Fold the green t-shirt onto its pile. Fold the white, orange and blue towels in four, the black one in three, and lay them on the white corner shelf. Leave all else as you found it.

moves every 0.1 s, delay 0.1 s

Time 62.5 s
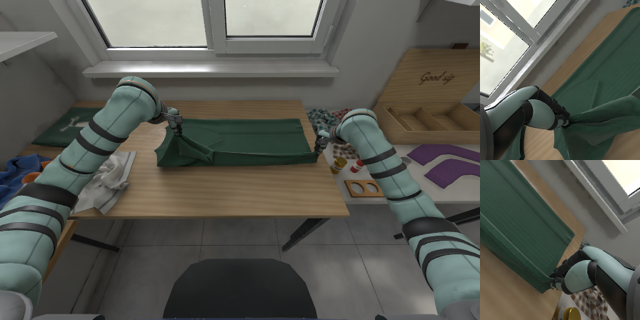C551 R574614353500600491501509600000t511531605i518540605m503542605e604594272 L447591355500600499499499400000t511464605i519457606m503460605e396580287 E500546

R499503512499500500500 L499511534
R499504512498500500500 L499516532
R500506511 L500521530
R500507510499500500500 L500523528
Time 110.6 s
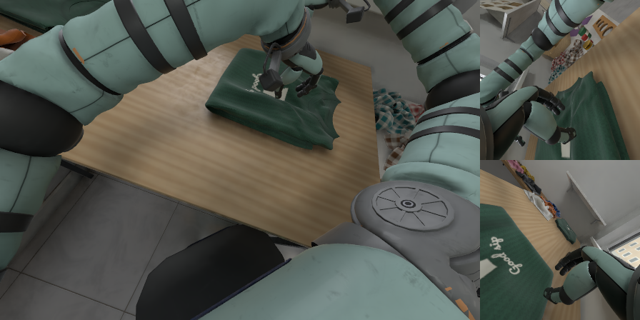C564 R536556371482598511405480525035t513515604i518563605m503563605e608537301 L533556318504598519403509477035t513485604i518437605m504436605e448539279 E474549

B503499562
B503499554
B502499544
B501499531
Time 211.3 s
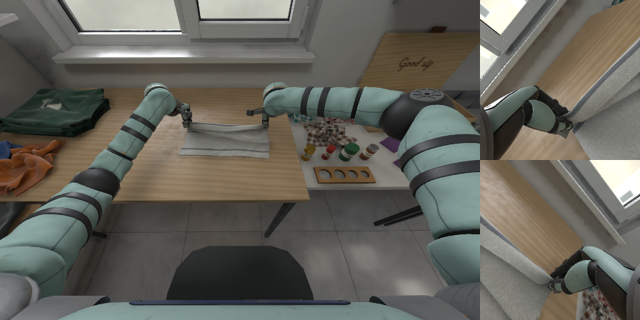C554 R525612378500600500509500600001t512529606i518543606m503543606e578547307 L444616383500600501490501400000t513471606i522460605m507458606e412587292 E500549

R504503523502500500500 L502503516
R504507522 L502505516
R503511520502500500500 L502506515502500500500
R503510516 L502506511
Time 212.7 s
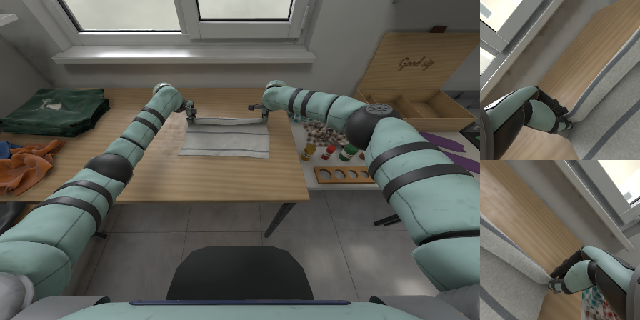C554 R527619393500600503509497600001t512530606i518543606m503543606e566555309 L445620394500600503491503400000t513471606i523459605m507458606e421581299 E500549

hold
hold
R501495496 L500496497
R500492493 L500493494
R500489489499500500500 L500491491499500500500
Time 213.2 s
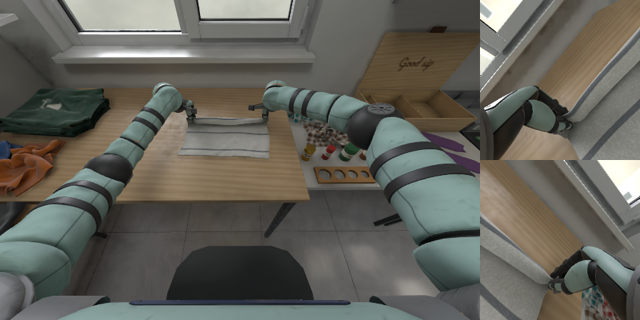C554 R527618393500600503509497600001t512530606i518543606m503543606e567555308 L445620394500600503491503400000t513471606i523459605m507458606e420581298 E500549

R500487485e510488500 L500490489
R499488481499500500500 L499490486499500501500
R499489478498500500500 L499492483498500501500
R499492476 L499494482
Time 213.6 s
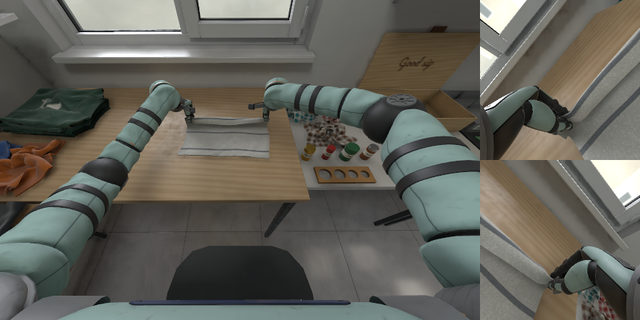C554 R527614387500600502509498600001t512530606i518543606m503543606e573549308 L445616389500600502491502400000t513471606i523459605m507458606e417583296 E500549

R499495475498500501500 L499496481498500500500
R499498475 L499498481
R499501476498500500500 L499500481
R499504476 L499502481498500500500
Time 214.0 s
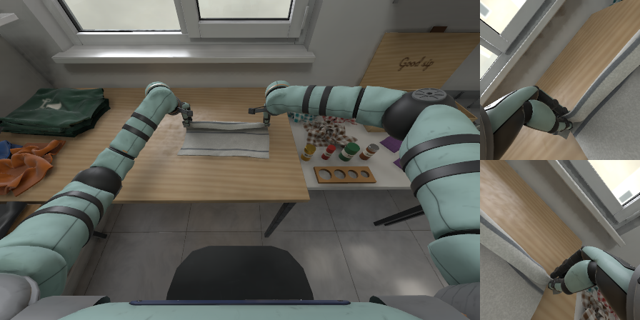C554 R526612377499600501509499600001t512530606i518543606m503543606e580546307 L445615381499600500491500400000t513471606i523459605m507458606e412587292 E500549

R498506477498500500500 L499504482
R499508478 L499506483498499500500
R500510479498500500500e503501499 L499508484
R499513480497500500500 L499509485
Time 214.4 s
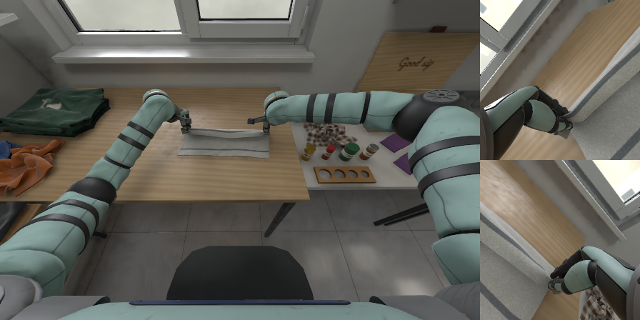C554 R526615367500600499509501600001t512529606i518543606m503543606e584546305 L444618374499600498492498400000t513471606i523460605m507458606e409591288 E500549

R498514481 L499509486499500500500
R499514484 L499509488498500500500
R500512488499500500500 L500509490
R500510491 L500507493499500500500
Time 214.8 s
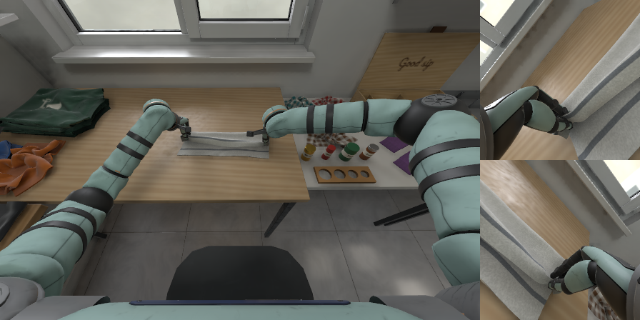C554 R525622359500600496509504600001t512529606i518543606m503543606e585548305 L443622368499600496493496400000t513471606i523460605m507458606e407595283 E500549

R500507494499500500500 L500505495
R500503496
L500499498
hold
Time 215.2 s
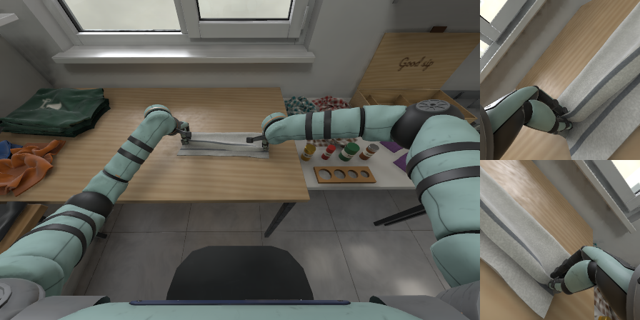C554 R525625357500600495509505599001t512529606i518543606m503543606e585551305 L443625366499600495493495400000t513471606i523460605m507458606e406596281 E500549

hold
R500494500 L500493500
R501489501 L501488501
R501487501 L501487501
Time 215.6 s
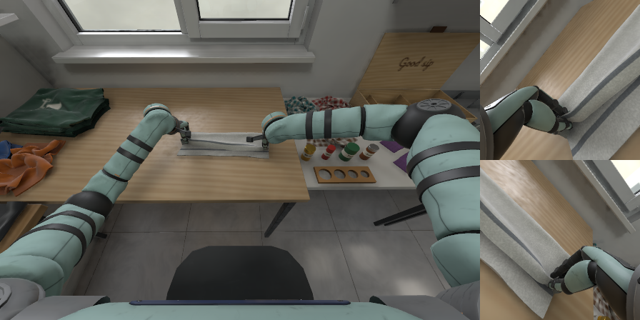C554 R525624357500600495509505599001t512529606i518543606m503543606e585550305 L443624366499600495493495400000t513471606i523460605m507458606e406596282 E500549

R500488501 L500488501
R500492500 L500492500
hold
hold
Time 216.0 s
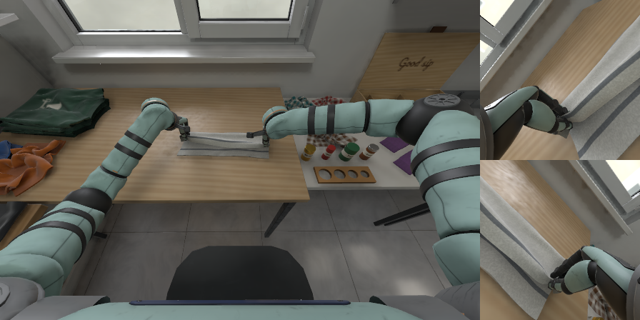C554 R525621358500600495509505599001t512529606i518543606m503543606e585548305 L443620367499600495493495400000t513471606i523460605m507458606e406594283 E500549

hold
R501498498 Lm497509495
R501498497t502516494i499492497m501500498 L500498497t501481493i495504498m497504497
R500497497t501498498i500510500m500514500 L500497497t500500498i496490501m498489500
R500497497t500483499i500520500m501520500 L500497497t500516499i498477501m499476500
R500498497t500479500i500522500m500522500 L500497497t501520499i498476499m499480500
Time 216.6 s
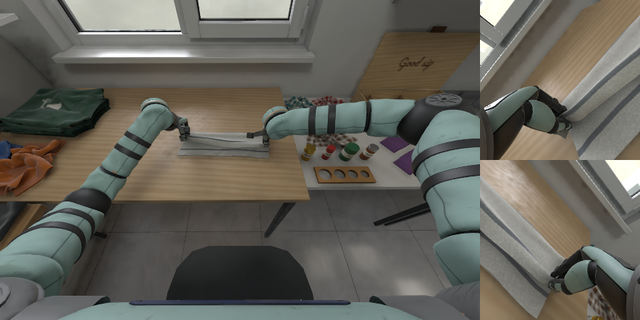C554 R525620357500600495509505599003t513530605i518546606m503547605e585547305 L443620366499600495493495400003t512470605i520455606m504455606e406594283 E500549

R500498497i500518499 L501498497t500518499i498481498m499484498
R500498497t500492500i500508499m500507500 L501498497t500508499i498492499m500493499
R500498497t500498500 L500498497
R500498497 L500497497m500499500
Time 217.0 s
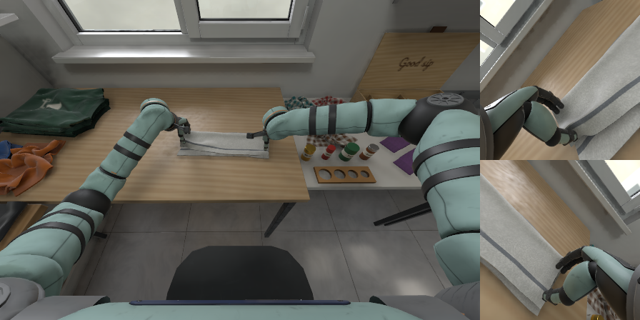C554 R525620356500600495509505599044t513511605i518568605m503568605e586547304 L443620366499600495493495400045t513489604i518432605m503433605e406594283 E500549

R500497497 L500497497
R500497497 L500498497
R500497497 L500497497
R500491498 L500491498
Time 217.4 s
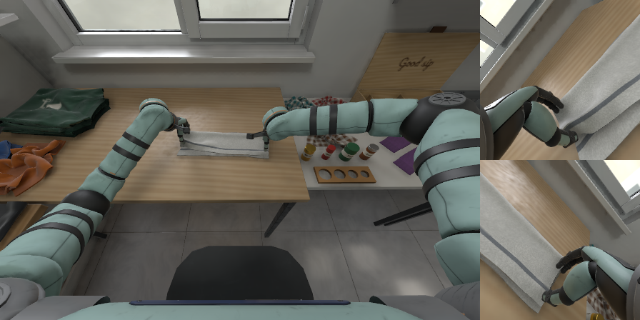C554 R525620355500600495509505599045t513511605i518568605m503568605e586547304 L443619365499600495493495400046t513490604i517432605m503432605e405595282 E500549

R500484499 L500484499
R501480499500498500500 L500479499500503500500
R502478498501496500500 L499477498500506500500
R503481498501494501500 L497481498501510499500
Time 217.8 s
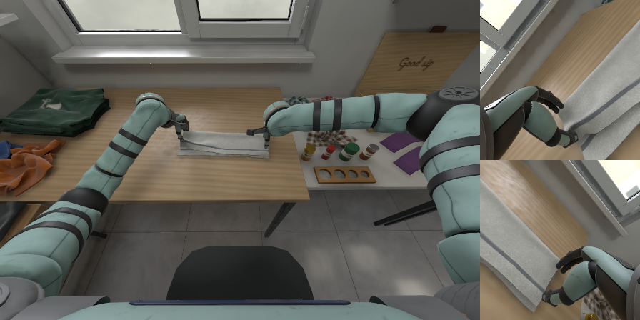C554 R525614355500600495508505600045t513511605i518568605m503568605e587544304 L443614364499600495491495401046t513490604i517432605m503432605e404593283 E500549

R505486499501493500500 L494486498502513499500
R507490499502492500500 L489489498502514500500
R509492498502491500500 L485492497501515500500
R512494498502492500500 L482493496501515499500
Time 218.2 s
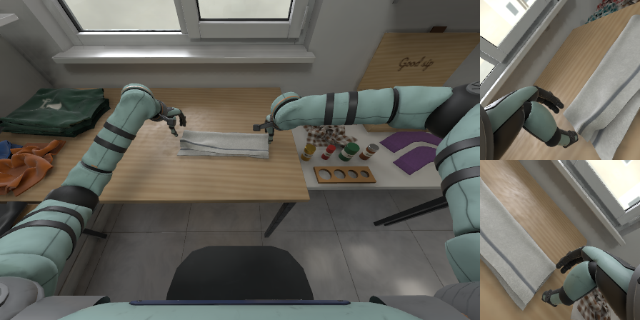C554 R527608355500600497497503600045t513511605i518568605m503568605e592540301 L440608364499600498473497404046t513490604i517432605m503432605e400589283 E500549

R512495498502492500500e513496492 L481494496502514499500
R511496498501493500500 L484496497502511499500
R509497498500495501500 L487498497501508500500
L493498498
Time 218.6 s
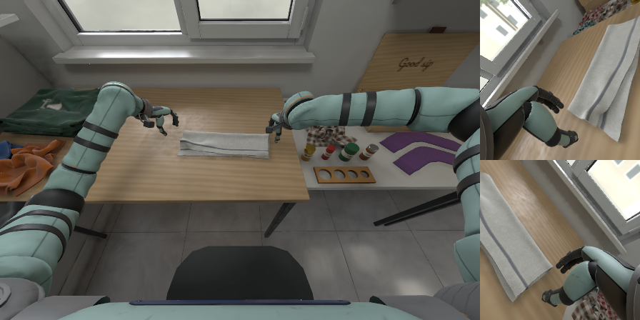C554 R532606355500600500485500599045t513511605i518568605m503568605e598539298 L432606363500600500453500412046t513490604i517432605m503432605e395588280 E500549

R502499499500500500500 L498498499500501500500
hold
hold
L502499499500498500500t500496500i500503500m500503500
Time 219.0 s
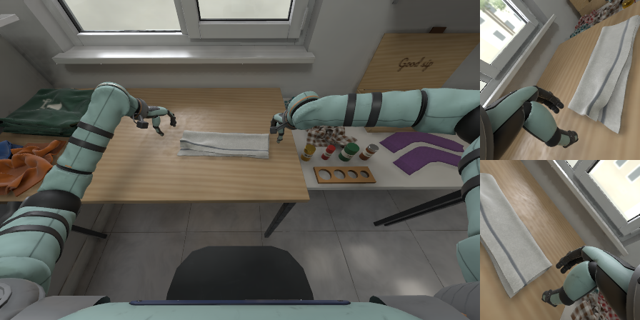C554 R533606355500600500483500599045t513511605i518568605m503568605e600539297 L430606363500600500450500414046t513490604i517432605m503432605e394588279 E500549

L505500499500496500500t500494500i500505500m500505500
L507502500500494500500m500505500
L508503500500493500500m500501500
L510504500500491500500t501491499i500506499m500502499
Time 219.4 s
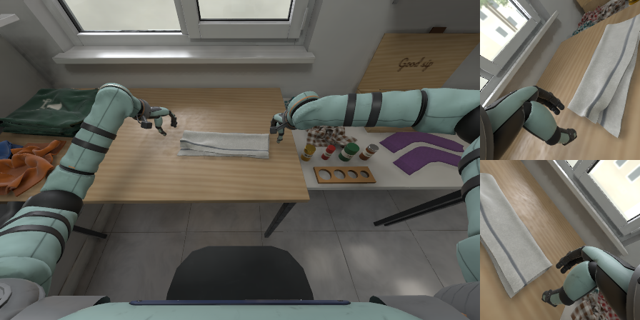C554 R533606355500600500483500599045t513511605i518568605m503568605e600539297 L432607363500600500455500411037t513485604i517436605m503436605e395588280 E500549

L510505500500490500500t500499500i500501500m500501500
L509505500500489500500t500493499i500505499m500504499
L509506500500488500500t499503501i500498501m500500501
L509507501500488500500
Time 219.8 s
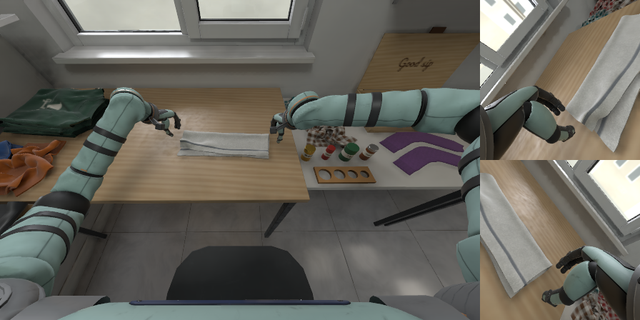C554 R533606355500600500483500599045t513511605i518568605m503568605e599539297 L436610364500600500469500405030t513481604i517439605m503438605e397590280 E500549

L508508501500489500500
L507508501501490500500t500502500
L506509501501491501500
L505509500500493501500
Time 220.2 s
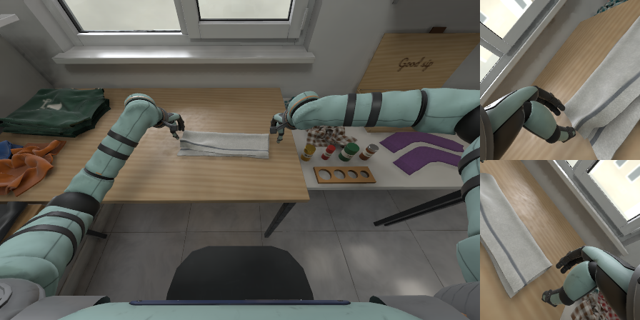C554 R533606355500600500483500599045t513511605i518568605m503568605e599539297 L439614365500600500486500401033t512483605i517437606m503437606e401593280 E500549

L504509501500494500500
L503510502500494500500
L502510502500494500500
L501510503
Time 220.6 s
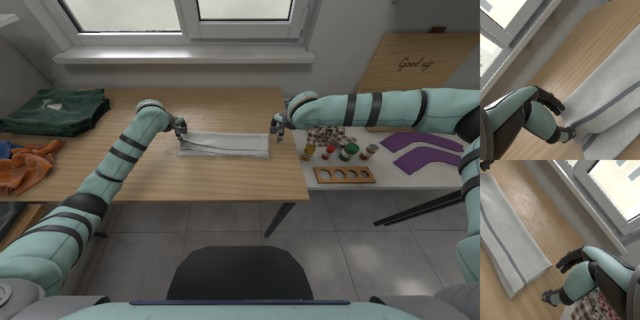C554 R533606355500600500483500599045t513511605i518568605m503568605e599539297 L441619366500600500496500400034t512484605i517437606m503437606e404596281 E500549

L500509505
L500508506
L500507506
L500507505
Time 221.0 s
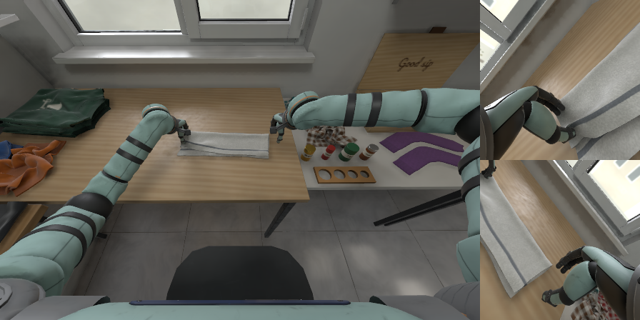C554 R533606355500600500483500599045t513511605i518568605m503568605e599539297 L441624368500600500499500400034t512484605i517437606m503437606e406597281 E500549

L500506504
L500504502
L500503501
L500502500
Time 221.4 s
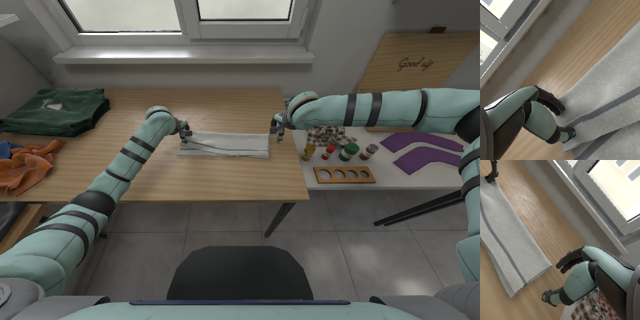C554 R533606355500600500483500599045t513511605i518568605m503568605e599539297 L441627371500600500499500400033t512484604i517438606m503438605e408597282 E500549

Li501499499m500499500
hold
hold
Li500498500
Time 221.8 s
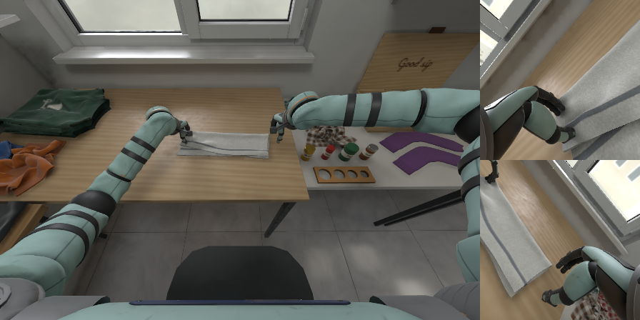C554 R533606355500600500483500599045t513511605i518568605m503568605e599539297 L441627371500600500499500400033t512484604i518438605m503438605e408597283 E500549

Lm500498500
L500501498t501507500i500492501m500492500
L500501497t501514500i500484500m500484500
L500500497t501522499i500477499m500477499
L500500496t501526498i500473497m500474498
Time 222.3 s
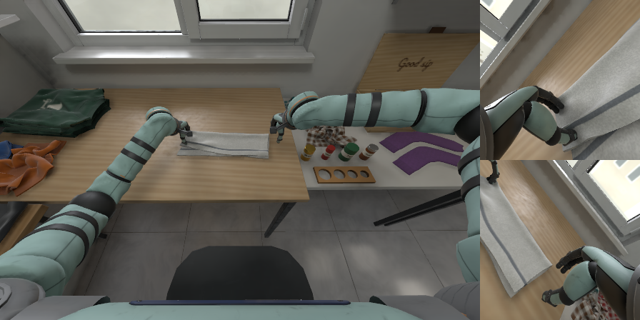C554 R533606355500600500483500599045t513511605i518568605m503568605e599539297 L441627371500600500499500400049t513491605i518429605m504429605e408597282 E500549

L500501496t500522496i500479496m500479497
L500500496t500515496i501488496m500487498
L500499495t500501499i500501500m500498500
L500498495t499485504i500513504m500509502
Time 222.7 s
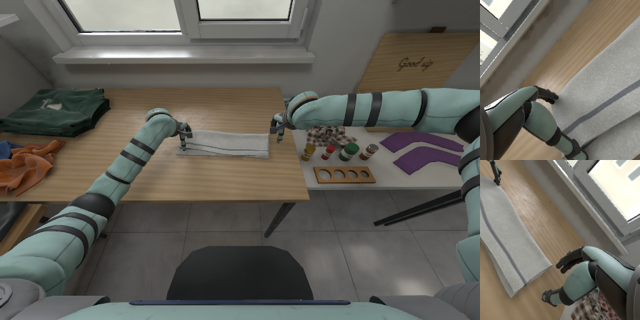C554 R533606355500600500483500599045t513511605i518568605m503568605e599539297 L441628369500600500499500400081t513515601i518405601m504405603e407597281 E500549

L500498496t500475505i499519506m500515503
L500499496t499495502i500507502m500506502
L500499496t500499500i500503501m500502501
L500500496t500497500i500505500m500502500
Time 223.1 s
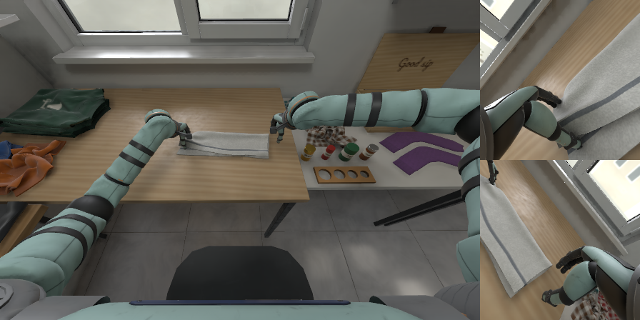C554 R533606355500600500483500599045t513511605i518568605m503568605e599539297 L441627368500600500499500400072t513500606i518417606m504415605e407598280 E500549

L500500496t500489500i500510501m500505500
L500499496t500488500i500510501
L500500496t500494500i500506501
L500500496t500499499i500504500m500502500
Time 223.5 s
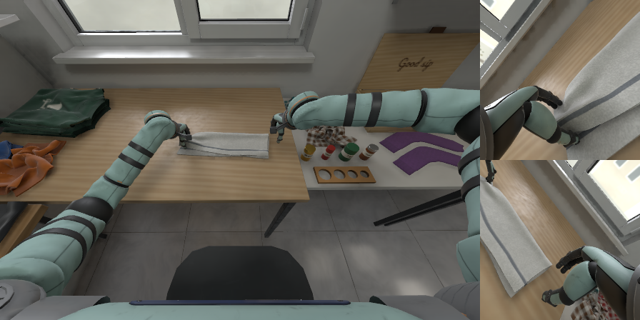C554 R533606355500600500483500599045t513511605i518568605m503568605e599539297 L441627367500600500499500400057t513491606i518423606m504420605e406598279 E500549

L500500496t500503499i500502499
Lt500504499
Lt500502499i500503499m500502500
Lt500501500i500503500
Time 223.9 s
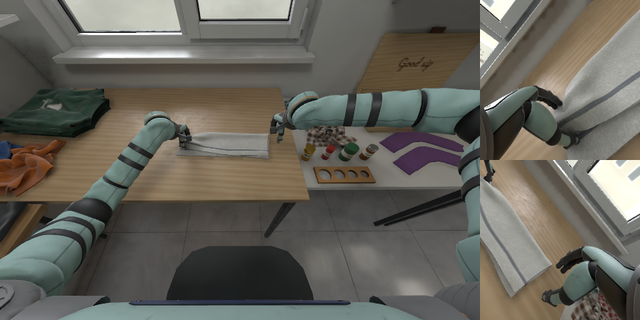C554 R533606355500600500483500599045t513511605i518568605m503568605e599539297 L441628366500600500499500400058t513493605i518424605m504421605e406599278 E500549

Li500503500m500503500
Lt500499500i500503500
Lt500499500
hold
L499495499t500495500i500505500m500503500
L498487499t500488499i500509500m500505500
L496479499500501500500t501481498i500513500m500508500
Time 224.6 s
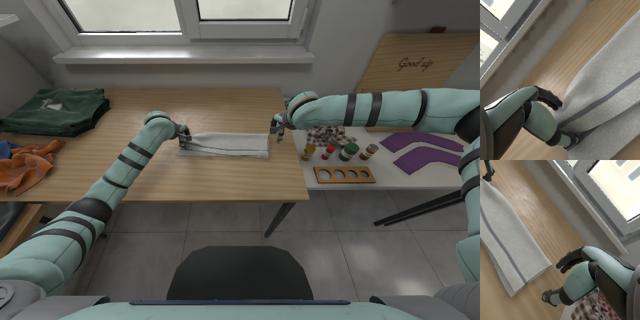C554 R533606355500600500483500599045t513511605i518568605m503568605e599539297 L441627366500600500499500400054t513492605i518427605m504425605e406599279 E500549

L495474499500505500500t501484497i500512499m500508499
L493473499500509500500t500492498m500507499
L492477499500512500500t499515501i500491500m500498500
L491482499500513500500t499518502i500488501
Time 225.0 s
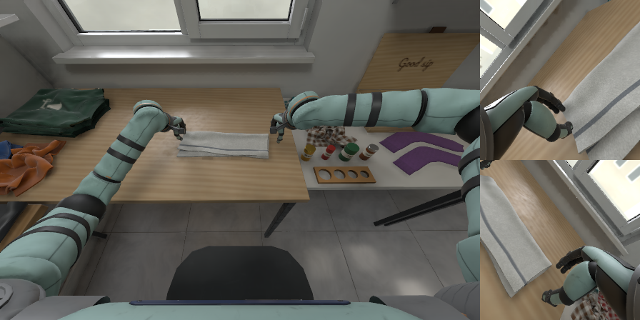C554 R533606355500600500483500599045t513511605i518568605m503568605e599539297 L439617366500600500492500400024t514474602i518441604m504434604e402595280 E500549

L492487498500510500500
hold
Lm500499501
hold
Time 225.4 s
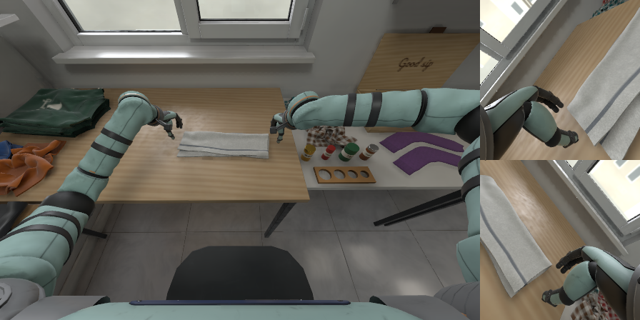C554 R533606355500600500483500599045t513511605i518568605m503568605e600539297 L436612365500600500478500402049t513491604i518430605m504430605e399591280 E500549

B502505500
B507516500
B512529500
B516540500
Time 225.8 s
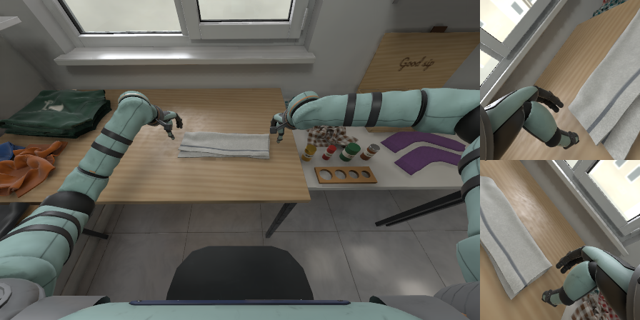C554 R532606355499600500483500599045t513511605i518568605m503568605e597539298 L435611366499600500478500402050t513492604i518429605m504429606e396591282 E500549

B519548500
B522553499
B522554499
B520551500
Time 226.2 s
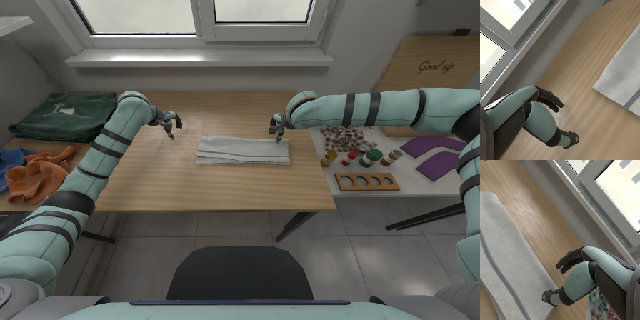C554 R533606355500600500483500599045t513511605i518568605m503568605e599539297 L436612366500600500478500402050t513492604i518429605m504429606e399591280 E500549

B518544500
B515535500
B510523500
B504510500
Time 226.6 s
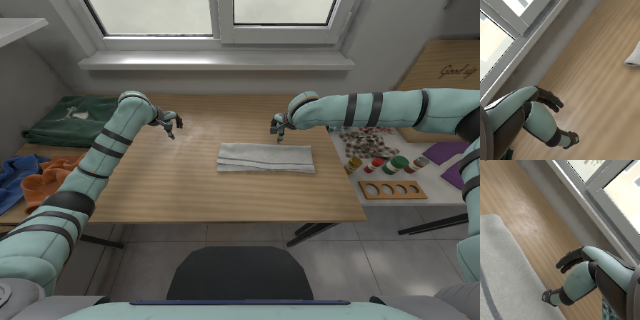C554 R534606354500600500483500599045t513511605i518568605m503568605e601539296 L437613365500600500478500402050t513492604i518429605m504429606e400591280 E500549

hold
hold
hold
hold
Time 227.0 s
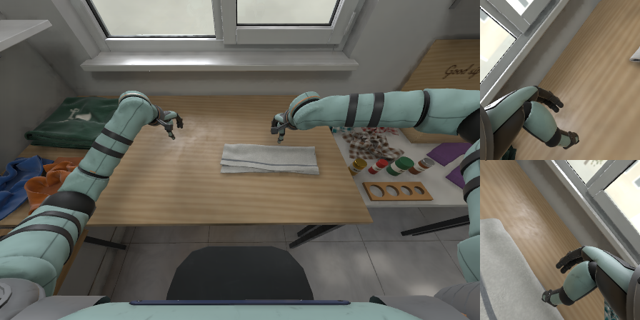C554 R533606355500600500483500599045t513511605i518568605m503568605e600539297 L436612365500600500478500402050t513492604i518429605m504429606e398591281 E500549

hold
hold
hold
hold
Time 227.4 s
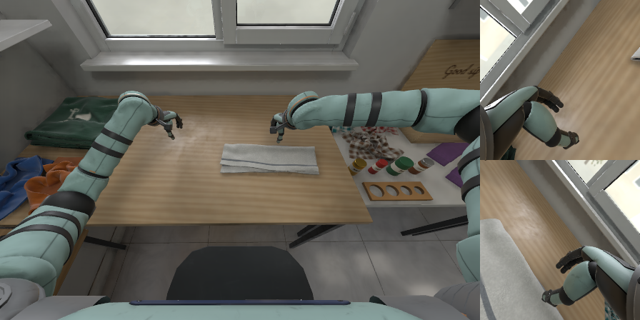C554 R533606355500600500483500599045t513511605i518568605m503568605e600539297 L436612365500600500478500402050t513492604i518429605m504429606e399591280 E500549

hold
R496499498500497500500m500499500 L500496497
R490499498500494500500 L499494495
R486498497500491500500 L499491493
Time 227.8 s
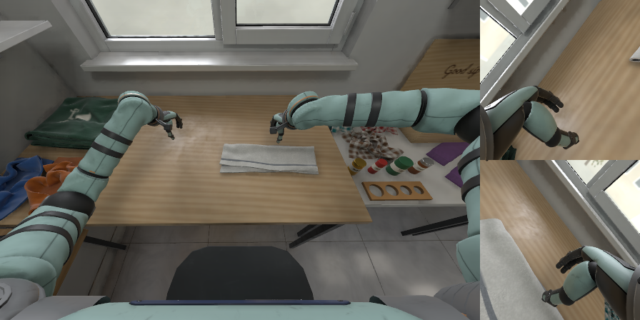C554 R532606355500600500481500598045t513511605i518568605m503568605e599539297 L436612365500600500478500402050t513492604i518429605m504429606e398591280 E500549

R483498495500488500500 L499489491
R480499495500485500500 L499487489
R477499495501484500500 L499486487
R477499495501483501500 L499485486
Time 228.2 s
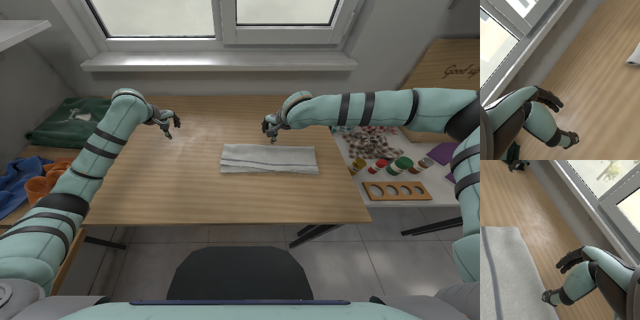C554 R525606353500600500464501593045t513511605i518568605m503567605e597540299 L436608362500600500478500402050t513492604i518429605m504429606e396590279 E500549

R477499494500483501500 L499485486
R478500494500483500500 L499485485
R479500495500483500500 L499485484
R480500495500483501500 L499485484
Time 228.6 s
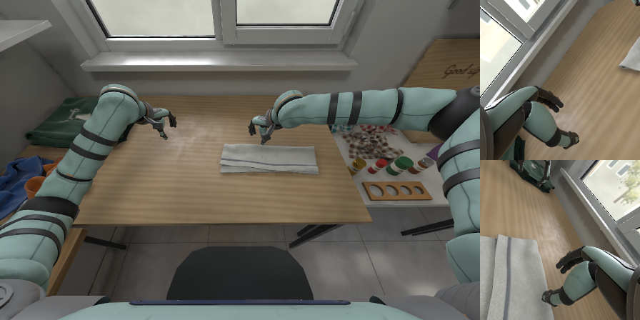C554 R514607351500600500441500581045t513511605i518568605m503567605e592542302 L435602355500600501478500402050t513492604i518429605m504429606e392588277 E500549

R480500495500483501500 L498485484
R481501495500484500500 L498485483
R482502495500483500500 L499485482
R482503495500483501500 L499485482e492494495
